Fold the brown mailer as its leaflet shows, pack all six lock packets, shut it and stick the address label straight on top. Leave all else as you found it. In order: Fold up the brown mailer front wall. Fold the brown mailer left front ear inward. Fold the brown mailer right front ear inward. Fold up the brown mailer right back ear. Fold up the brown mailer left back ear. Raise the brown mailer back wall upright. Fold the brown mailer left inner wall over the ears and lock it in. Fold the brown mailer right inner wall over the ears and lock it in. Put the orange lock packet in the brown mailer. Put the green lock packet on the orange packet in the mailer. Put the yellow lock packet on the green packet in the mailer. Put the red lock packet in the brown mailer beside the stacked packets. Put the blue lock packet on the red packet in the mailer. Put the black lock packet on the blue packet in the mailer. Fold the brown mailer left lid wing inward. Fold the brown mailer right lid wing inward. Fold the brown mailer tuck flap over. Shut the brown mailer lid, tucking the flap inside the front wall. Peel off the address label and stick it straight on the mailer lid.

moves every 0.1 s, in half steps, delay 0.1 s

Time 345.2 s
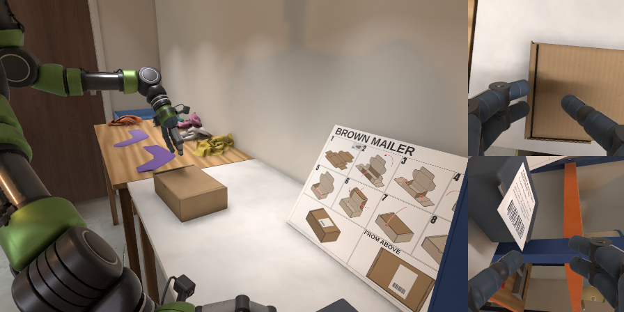C519 R512582309598518498518402498044t500469646i512530647m488530647e403509355 L453575482520597513554500416030t500524645i512477647m488477647e355508453

R499498499
hold
hold
hold
R509518505500500492500t500506500i500495500m500494500
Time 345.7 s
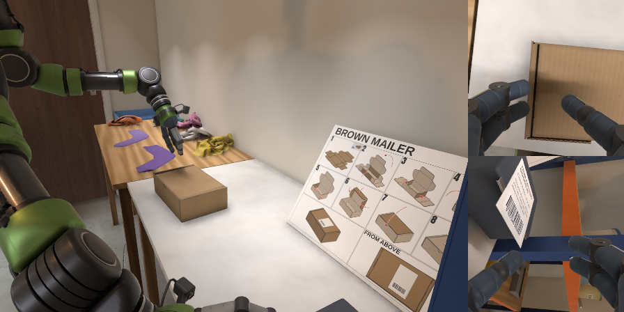C519 R512582309598517497517401499044t500469646i512530647m488530647e403509355 L453575483520597513554500416030t500524645i512477647m488477647e355508453

R519538512499500480500
R529556516499500475500t500506500i500495500
R533558518499502475500t500506500i500495500m500494500
R534550516499504480500t500506500i500495500m500494500
R536536517t500506500i500495500m500494500
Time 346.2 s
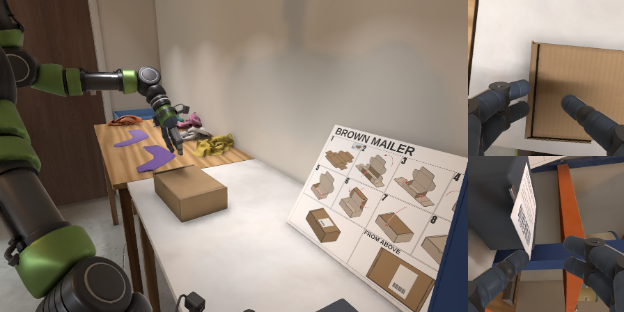C519 R517589311600505498505400499031t500476646i512525647m488524647e412508349 L453575483520597513554500416030t500524645i512477647m488477647e355508453

R534522516t500506500i500495500m500494500
R526510513499500499500t500506500i500495500m500494500
Rt500506500i500495500m500494500
Rt500506500i500495500m500494500
Rt500506500i500495500m500494500
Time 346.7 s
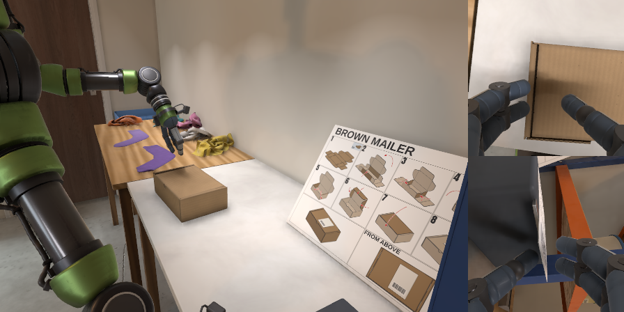C519 R523593314600500496500400500014t500485646i512517647m488515647e424506342 L453575482520597513554500416030t500524645i512477647m488477647e355508453

Rt500506500i500495500m500494500
Rt500506500i500495500m500494500
Ri500495500m500494500
Ri500495500m500498500
Ri500495500
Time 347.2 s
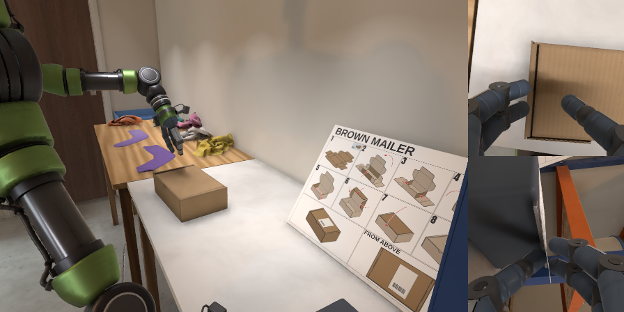C519 R523594314600500496500400500000t500492646i512510647m488508648e424506342 L453575482520597513554500416030t500524645i512477647m488477647e355508453

Rt500503499i500499500m500496499
R497494500t500508497i500497498m500492497
R496488499t500512494i500494496m500489495
R491476497t500515492i500491496m500487494
R489460497
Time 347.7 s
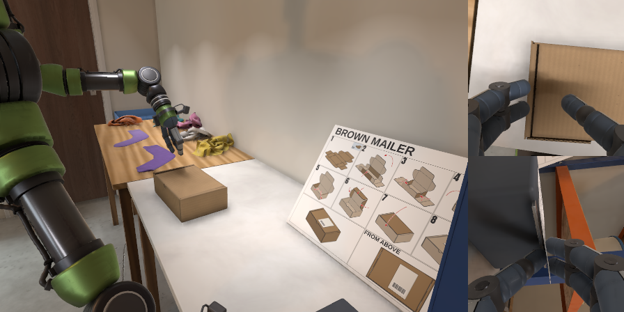C519 R523593314600500496500400500000t500493646i512508646m488507648e423506343 L453575482520597513554500416030t500524645i512477647m488477647e355508453

R482434505t500516492i500493497
R474414519499500501500i500494497
R468430563494500506500
R463472611492498514500t500516493i500493497m500491496
R470504637491496516500
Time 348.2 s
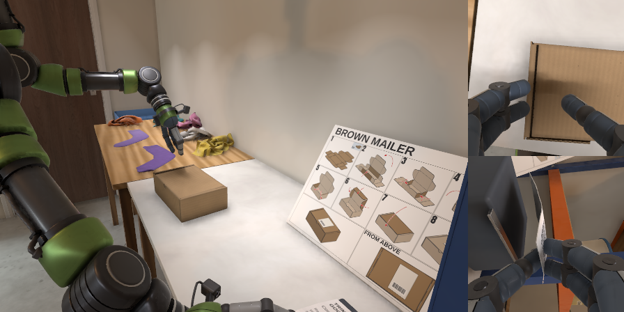C519 R520583317600502497502400501000t500492647i512505645m488503646e408509353 L453575482520597513554500416030t500524645i512477647m488477647e355508453

R475518639491496516500
R472518634493496513500
R464512631496496510500
R454504630497496506500
R443496633
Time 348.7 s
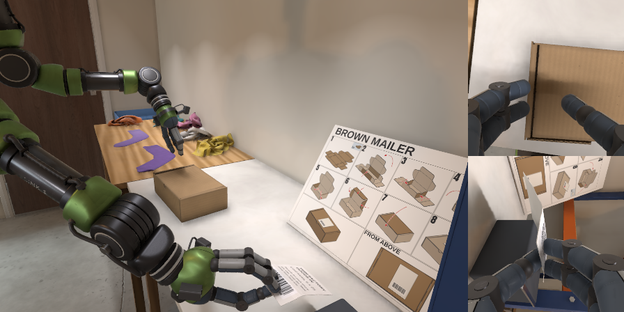C519 R515586343599513499514401506000t500492647i512505645m488503646e394508357 L453575483520597513554500416030t500524645i512477647m488477647e355508453

R434488633
R427482638501498496500
R422480644
R416478646503498491500
R416476649
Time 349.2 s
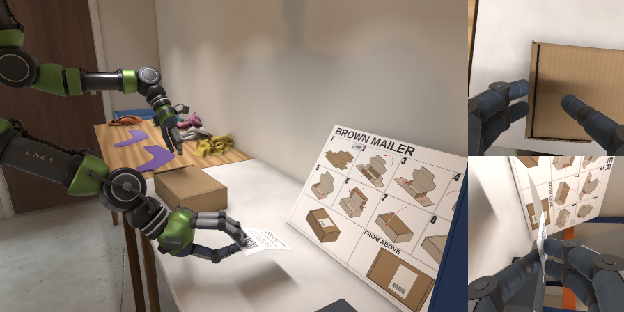C519 R502585370599515500515401507000t500492647i512505645m488503646e385507348 L453575483520597513554500416030t500524645i512477647m488477647e355508453

R413476649504498493500t500515493m500489495
R415476651504498493500
R413478652
R412478654503498494500
R412478656
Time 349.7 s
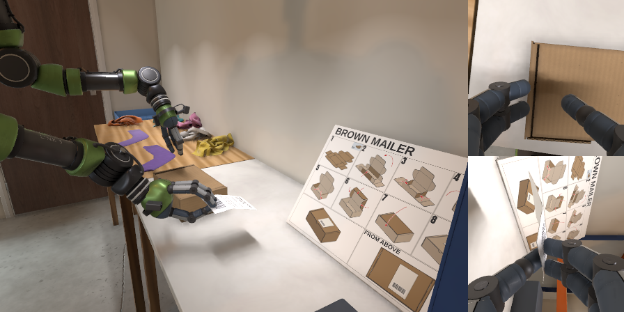C519 R486580400599510501510401506000t500492647i512505645m488503646e395507340 L453575483520597513554500416030t500524645i512477647m488477647e355508453

R411480655503498497500
R411486655501498499500
R412494654500498500500
R413502655499496501500
R415510656497496503500
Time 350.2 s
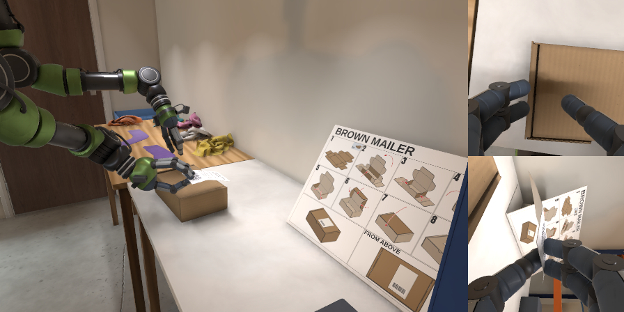C519 R469577430600507503507400504000t500492647i512505645m488503646e404509357 L453575483520597513554500416030t500524645i512477647m488477647e355508453

R430510626
R455506579
R478502535
hold
hold
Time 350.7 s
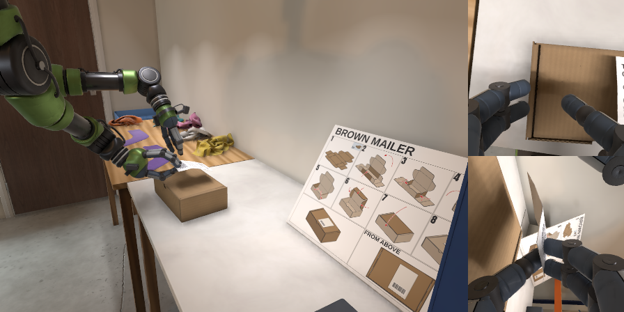C519 R457579452600508504508400506000t500492647i512505645m488503646e404505381 L453575483520597513554500416030t500524645i512477647m488477647e355508453

hold
R500500497500500503500 L503500494
R498508496497500506500t500514493i500492496 L524506481499500504500
R497518494492500512500 L546512463495500509500
R497524494488500519500 L565516449493500510500
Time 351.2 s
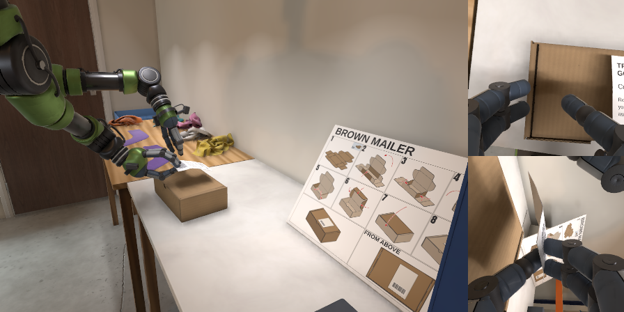C519 R457579453599510505509401506000t500492647i512505645m488503646e404505381 L453576482520597513554500416030t500524645i512477647m488477647e355508453

R498526496484500526500 L572518442492500512500
R498522496482500530500 L575520439492500512500
R498518496481498532500 L572520439490500513500
R497514497480500533500 L566528442491500516500
R499512499478500532500 L555536448488500519500
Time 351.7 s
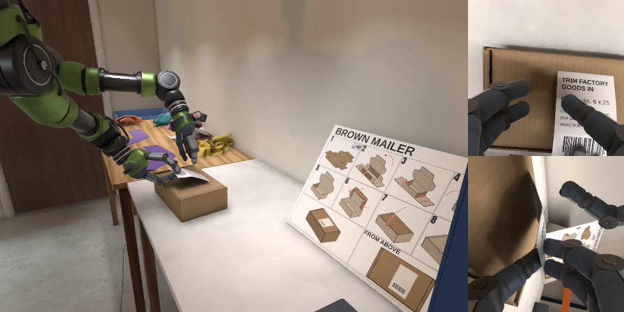C519 R457584452597526503525405516000t500492647i512505645m488503646e405505381 L467580472512599508555500416030t500524645i512477647m488477647e370505456

R499508501478500532500 L541540456488500519500
R501506501481500532500 L527540468489500514500
R500504500486500523500 L516534480493500510500
L505528489
L501524496
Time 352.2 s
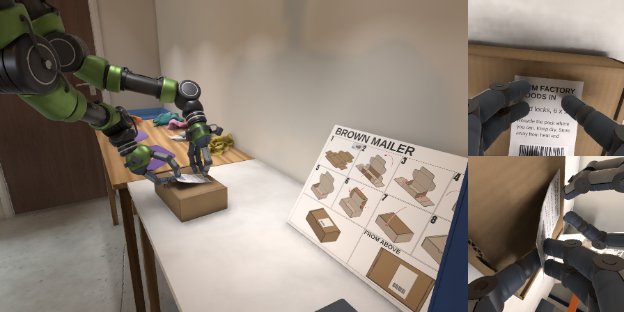C519 R457587452589545498544415528000t500492647i512505645m488503646e407505382 L475587464501600501554500416030t500524645i512477647m488477647e387498459

L497522497
L499514499
hold
hold
Lt500501501
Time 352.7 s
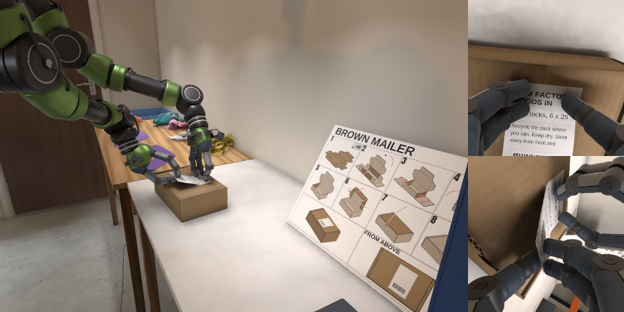C519 R457587452588547498546416530000t500492647i512505645m488503646e407504383 L476590463500600501555500416030t500523645i512477646m488477647e391497459

hold
hold
Rt500507497i500496498m500494497 L497510500i500501500
Rt500500499i500499500m500499500 L496512502t500502500
R500496500t500499500i500502500m500502500 L497512503500498500500
R501496499t500498500i500503500m500503500 Lt500503501
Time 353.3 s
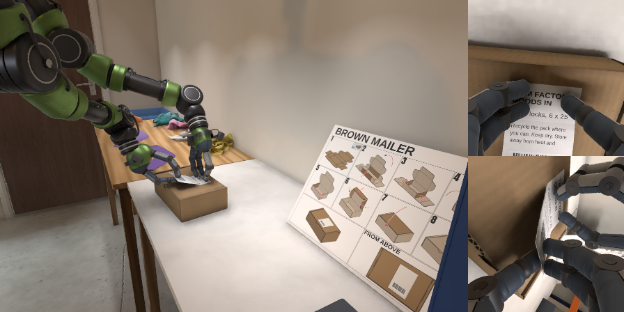C519 R457587452588547498546416530000t500491647i512505645m488503646e407504383 L476590463500600500554500416029t500523645i512476646m488477647e391497459

R503494500t500497500i500505500m500505500 Li500501501m500499500
R503494500t500492499i500509501m500509500
R503494500t500492498m500509500
R503494500i500504502m500507501
Rt500498498i500502501
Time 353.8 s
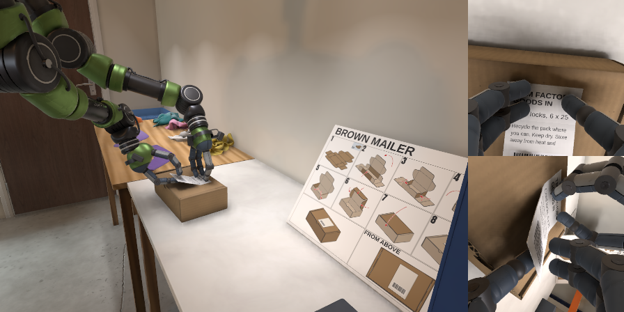C519 R457586452588547498546416529012t500483647i512513645m488511646e407504383 L476590463501600500555500417030t500524645i512477646m488477646e391497459

Lm500499500
Rt500501498
Rt500502499
Rt500503499
Rt500503500
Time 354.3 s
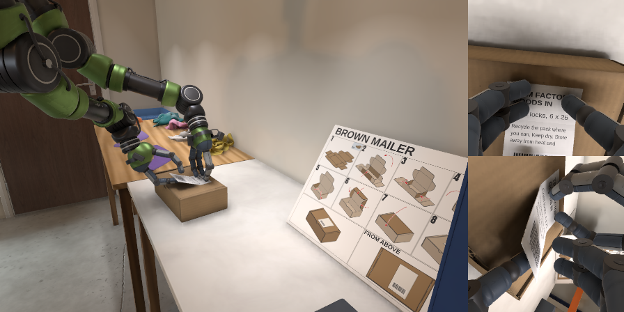C519 R458586452588547498546416529017t500481645i512515646m488514647e407505383 L476590463501600500555500417030t500524645i512477646m488477646e391497459

Rt500503500 Lt500503502i500500502m500501500
Rt500503500
R494498497
R491498495t500502500 L496512499
R488498492
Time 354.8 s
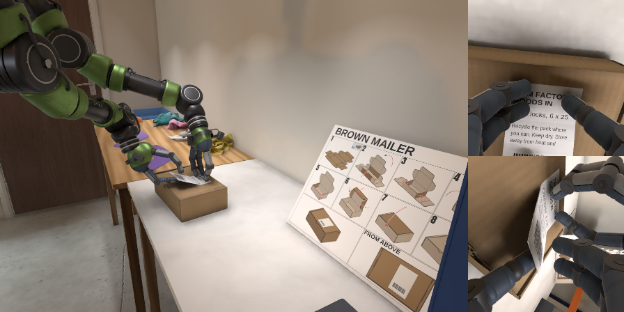C519 R458585452588547498546416529013t500484645i512515646m488514647e407505383 L476590463501600500555500417029t500524646i512478647m488477646e391497460

R487498490 Li500499501
R484498488 Lt500503501m500499500
R483498486
R481496485
R501498501 L499498499500500500500
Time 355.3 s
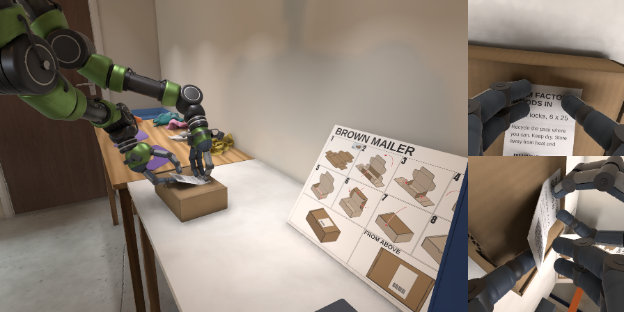C519 R456585451588547498545416529014t500483646i512515646m488514647e407505381 L476590463501600500555500417029t500524646i512478647m488477646e390497459

R504498504 Lt500504501i500498501
Rt500502499
Lt500502500i500498500
Li500498500
Lt500500499
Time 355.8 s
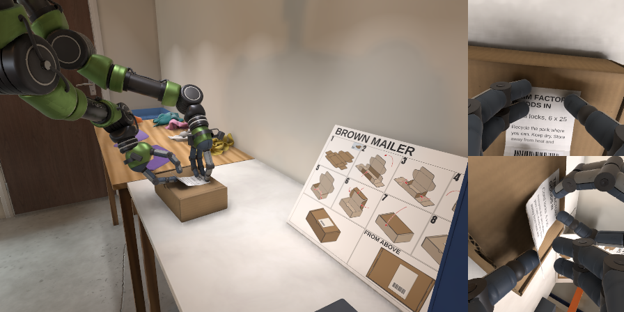C519 R457585452588547498546416529012t500485645i512515646m488514647e407505381 L476590463501600500555500417032t500526646i512477647m488477646e390497459

Lt500499499
R500500497501496501500t500499500 L497498497t500498499
R498500496504490504500 L494496497i500499499
R500500494509482508500 L489494497
R500500494512478511500t500499500 L486496495t500499500i500501499
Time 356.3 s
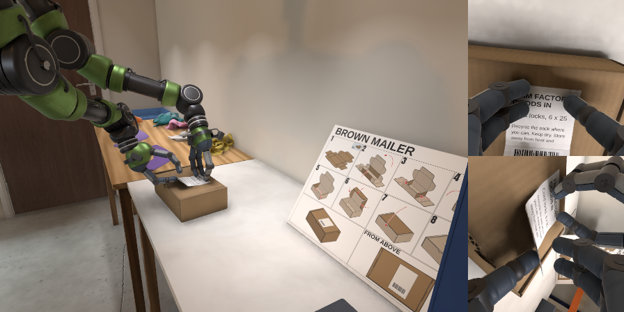C519 R457585452588548499546416530012t500485645i512515646m488514647e407505380 L476590463501600500555500417032t500525645i512476647m488477646e389497459

R500500494510476512500 L484500493i500501500
R500500494512474511500 L487510493
R500500494510474512500 L491514495
R501500496510476512500 L497514497
R501500496509480511500t500499501 L497512497
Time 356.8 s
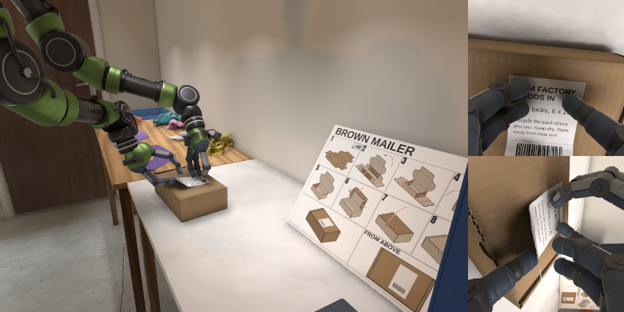C519 R457586451582554517548418531013t500484645i512515646m488514647e406508369 L474590462501600500555500417031t500524645i512477646m488477646e387499459

Li500500501
Lt500497500i500502500m500503500
R500500500501498501500 Lt500494498i500505499m500505499
Rt500501500 Lt500492498i500506499m500507499
L496512499m500505499
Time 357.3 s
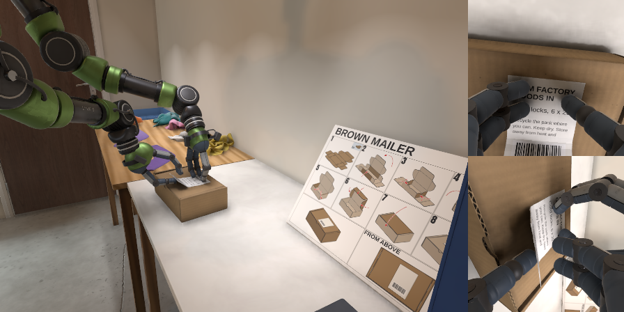C519 R457586451578557526549419532014t500483646i512515646m488514647e406508364 L474590462501600500555500417029t500523645i512476646m488478646e387498459

Lt500497500m500503500
R500500497500496506500 L497510497499502501500t500502501i500502501m500500501
R500502497499490516500 Lt500504501i500501501m500499501
R501504496499484527500t500501499 Lt500505501i500500501m500498501
R503504494497480535500
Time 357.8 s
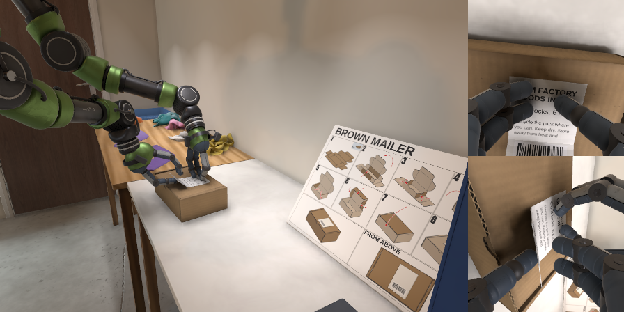C519 R456586451576560527551420533014t500484646i512515646m488514647e406508363 L474591463500600501555500417020t500517643i512479645m488481645e388498459

R503504494495482540500 Lt500505502m500497501
R501502496494484541500 Li500499502
R501502496491488538500
R500502497489492531500 Li500499501
R497500497488496524500
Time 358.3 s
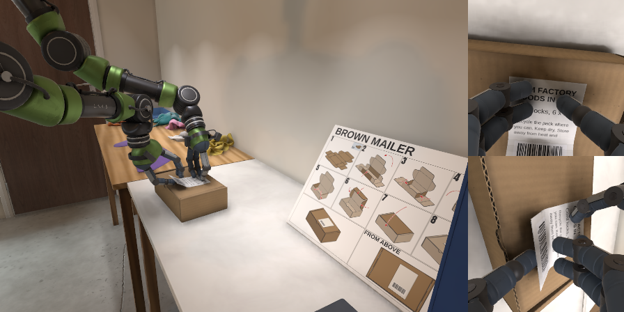C519 R456587451555577533564436542013t500484645i512515646m488514647e407508363 L474590462500600501555500416022t500519644i512479645m488480646e388498459

R496500496491498516500t500499500
R491498495493500510500 Lt500505501
R488498492
R484498488
R483496486501500499500
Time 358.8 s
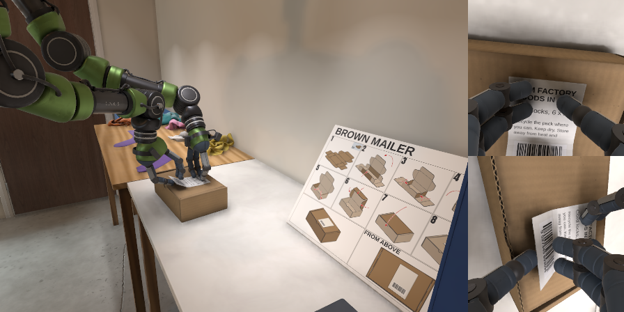C519 R456588450545584529570446547013t500484645i512515646m488514647e409508366 L474590462500600500555500416023t500519644i512478645m488480646e388498459

R480494486503500497500
R486494489504500496500
R488496492 L494510497499500501500
R493498493503500497500
hold
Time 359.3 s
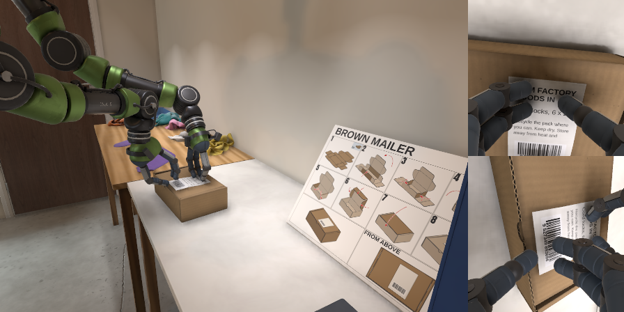C519 R453587448546584530570445546014t500484645i512515646m488514647e407508362 L474590462501600501555500416024t500520644i512478645m488480646e388498459

R499498499
hold
hold
hold
R477486475t500495500i500506500m500506500 L494496497
R456472447503500494500t500487500i500514500m500514500 L491482495
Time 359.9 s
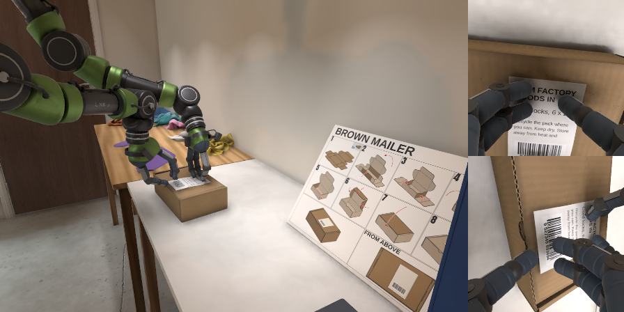C519 R452587448547583531569444546014t500483645i512515646m488515647e407509361 L474590462500600500555500416024t500520644i512478645m488480646e388498459

R450460414511500483500t500481500i500519500m500520500 L474476481
R459454389519500468500 L458474469
R471452373527500460500i500509500m500509500 L451492465t500501501i500499501m500498501
R481454372530500457500 L461510471m500499500
R488464406522500468500 L477518484m500499500
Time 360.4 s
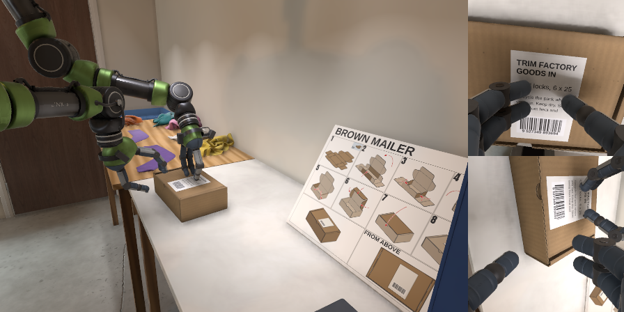C519 R445579430558572538560430539052t500464645i512534646m488534647e399507339 L468588458500600500555500416029t500524645i512477646m488478647e380502456

R496480446
R501490482505500491500
hold
hold
hold
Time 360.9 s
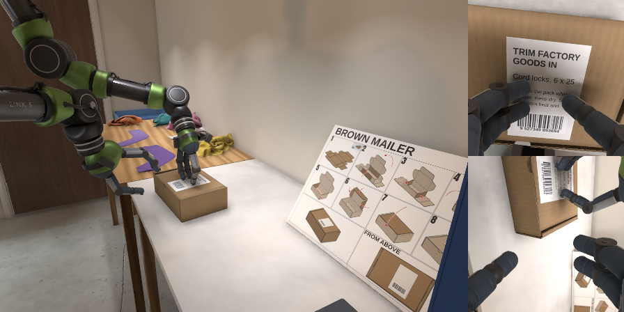C519 R445576421566562543552421534053t500464645i512534646m488534647e395503323 L467590457500600500555500416030t500524646i512477647m488477647e378503455

hold
R493486461510500487500 L497508497
R493476429515500476500 L497516497
R493476429515500476500 L499516499
L497512497
